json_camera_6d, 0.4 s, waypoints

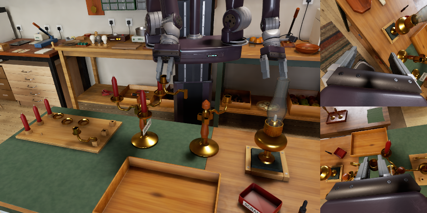R 12 -104 832, -15 95 -27, -97 -8 23, 26. L 481 -128 985, 6 100 -7, -91 2 -42, 94. Base. Camera 633, -5 -87 -49
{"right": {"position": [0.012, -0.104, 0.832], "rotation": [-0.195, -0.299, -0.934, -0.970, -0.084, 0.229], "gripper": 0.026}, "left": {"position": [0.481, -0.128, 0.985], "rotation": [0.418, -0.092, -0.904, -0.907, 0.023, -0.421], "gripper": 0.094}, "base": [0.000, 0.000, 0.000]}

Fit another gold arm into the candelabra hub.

{"right": {"position": [0.053, -0.068, 0.897], "rotation": [-0.217, -0.338, -0.916, -0.962, -0.085, 0.259], "gripper": 0.000}, "left": {"position": [0.481, -0.128, 0.985], "rotation": [0.417, -0.093, -0.904, -0.907, 0.023, -0.421], "gripper": 0.094}, "base": [0.000, 0.000, 0.000]}
